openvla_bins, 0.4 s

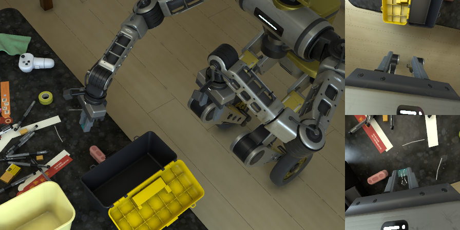R -287 32 1676, -33 69 65, -46 -72 53, 24. L 106 -17 1451, -10 60 80, -57 -69 44, 51. Camera 1435, 8 -61 -79

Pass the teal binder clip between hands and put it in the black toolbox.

163 106 90 102 203 135 1 92 128 140 137 141 194 88
